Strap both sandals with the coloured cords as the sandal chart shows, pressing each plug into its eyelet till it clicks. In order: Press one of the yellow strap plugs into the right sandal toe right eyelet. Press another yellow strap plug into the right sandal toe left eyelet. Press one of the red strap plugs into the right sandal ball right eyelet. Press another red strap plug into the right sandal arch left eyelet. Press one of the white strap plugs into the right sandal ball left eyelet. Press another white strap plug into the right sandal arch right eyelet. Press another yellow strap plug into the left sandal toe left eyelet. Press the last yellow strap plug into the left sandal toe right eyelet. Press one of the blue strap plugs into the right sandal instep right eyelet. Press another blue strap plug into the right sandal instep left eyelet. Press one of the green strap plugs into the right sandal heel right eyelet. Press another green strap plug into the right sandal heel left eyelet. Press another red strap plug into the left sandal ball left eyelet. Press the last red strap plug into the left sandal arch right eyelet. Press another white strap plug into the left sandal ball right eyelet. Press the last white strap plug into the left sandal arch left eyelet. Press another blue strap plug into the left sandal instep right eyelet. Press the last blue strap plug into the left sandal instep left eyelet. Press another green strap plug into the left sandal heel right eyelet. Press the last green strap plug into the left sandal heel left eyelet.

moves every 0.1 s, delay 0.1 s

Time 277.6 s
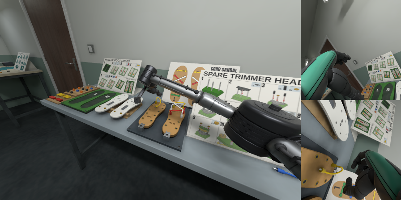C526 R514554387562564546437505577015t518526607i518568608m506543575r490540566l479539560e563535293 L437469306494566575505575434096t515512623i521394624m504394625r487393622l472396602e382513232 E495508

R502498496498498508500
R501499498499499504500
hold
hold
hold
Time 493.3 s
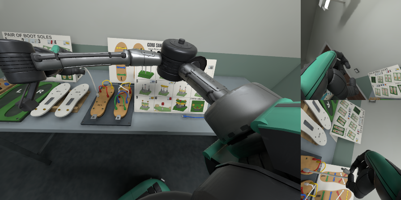C544 R437552342535557574414489549000t517538607i519553609m507545562r489544555l478542551e522529322 L399467293463566565533575443015t517475607i517432608m507457575r490460566l479461560e385524222 E470538

R500516500
hold
hold
hold
hold
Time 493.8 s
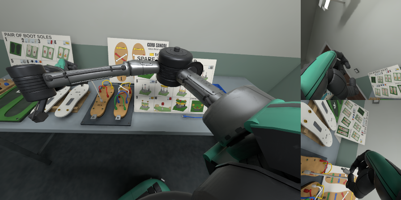C545 R437560341535557574413489549000t517538607i519553609m507545563r489544555l478542551e522533322 L399467293463566565533575443015t517475607i517432608m507457575r490460566l479461560e385524222 E470538

hold
hold
hold
R495502494e494498497
R490505488e487499494
R486507484
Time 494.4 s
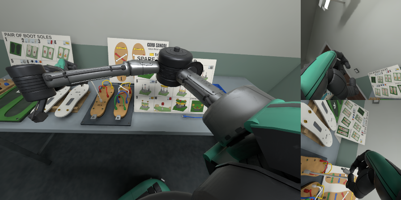C545 R436561341535557574413489549000t517538607i519553609m507545563r489544555l478542551e521533322 L399467293463566565533575443015t517475607i517432608m507457575r490460566l479461560e385524221 E470538

R487508487
R493508499
R500510514
R504512526
R506514532
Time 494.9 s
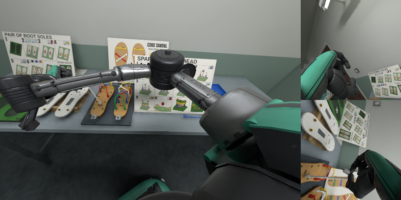C544 R432565338535557574413489549000t517538607i519553609m507545563r489544555l478542551e516535320 L399467293463566565533575443015t517475607i517432608m507457575r490460566l479461560e385524222 E470538

R507515535
R509514535
R510513534e517502507
R511513534e516502506
R513514533e517504506
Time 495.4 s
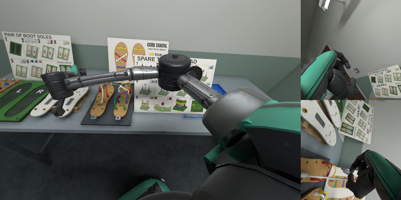C545 R436572356535557574414490549000t517538607i519553609m507545563r489544555l478542551e524537323 L399467293463566565533575443015t517475607i517432608m507457575r490460566l479461560e385524221 E470538

R515516531e517506505
R517518529e517507505
R518518527e517506504
R518519524
R516516522
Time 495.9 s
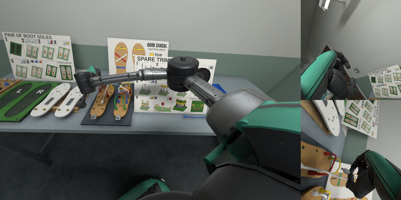C544 R443581372535557574413490549000t517538607i519553609m507545563r489544555l478542551e532541325 L399467293463566565533575443015t517475607i517432608m507457575r490460566l479461560e385524221 E470538

R513514518
R510510514
R505505507
R502501502
hold
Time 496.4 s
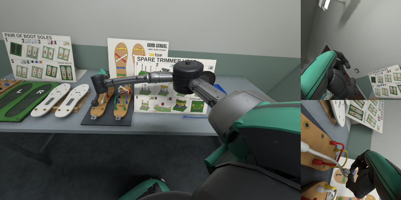C544 R449588380535557574413489549000t517538607i519553609m507545563r489544555l478542551e537543326 L399468293463566565533575443015t517475607i517432608m507457575r490460566l479461560e385524221 E470538

hold
hold
hold
R500506500501499498500
R500512500502498496500
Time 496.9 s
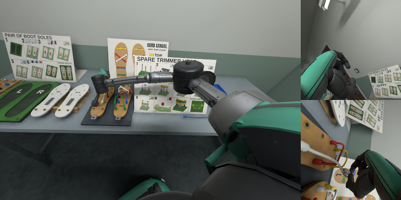C544 R449588380535557574413489549000t517538607i519553609m507545563r489544555l478542551e537544326 L399468293463566565533575443015t517475607i517432608m507457575r490460566l479461560e385524221 E470538

R500519499503497493500
R500521499503496492500
R500520499502496493500e494504499
R500514500502497495500
R500509500
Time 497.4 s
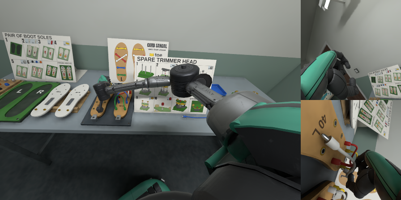C544 R449596380537550578410497544000t517538607i519553609m507545563r489544555l478542551e535546325 L399467293463566565533575443015t517475607i517432608m507457575r490460566l479461560e385524221 E470538

R500506500
R500505498t502511494i502490493
R500505497t503513493i503488492
R500506496t503514492i503487491
R499506495t503516490i503485489
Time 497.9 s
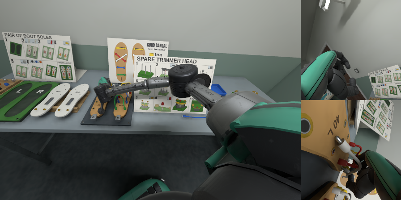C544 R449598380537548579410498543000t517538607i519553608m507545563r489544555l478542551e534547325 L399467293463566565533575443015t517475607i517432608m507457575r490460566l479461560e385524222 E470538

R498506494t504518489i504484488
R497506493t504519488i504482487
R496506491499499499500
R495506490
R494506490t504519487
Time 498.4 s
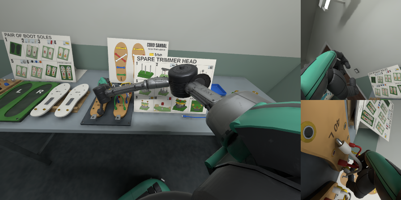C544 R449598379537548580410498543000t516538607i519553609m507545563r489544555l478542551e534547325 L399467293463566565533575443015t517475607i517432608m507457575r490460566l479461560e384524222 E470538

R495506491
hold
hold
hold
hold
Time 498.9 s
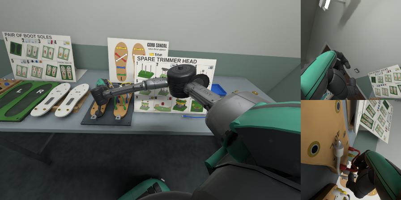C544 R447598376537548580409498542000t516538607i519553608m507545563r489544555l478542551e533547325 L399467293463566565533575443015t517475607i517432608m507457575r490460566l479461560e385524222 E470538

hold
R500502499
R500499500
R500495500
R500493500
